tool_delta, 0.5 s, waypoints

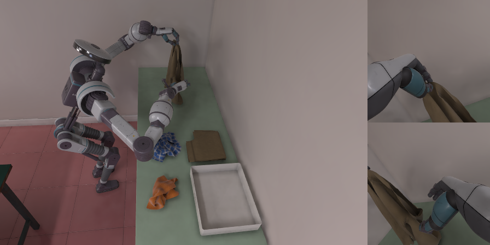R 25 1056 1550, -13 43 89, 96 -16 21, 88, tips 21 4 153, 29 112 155, 5 112 155. L -13 829 1753, 60 80 5, -78 60 -17, 0, tips 23 -52 151, 29 -71 155, 6 -68 153. Base. Camera 1371, 4 69 73, 100 -6 0

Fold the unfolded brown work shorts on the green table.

R496514545489523520501t500501500i500499500m500499500 L500500500t502483493i500516494m500504498 B500500500
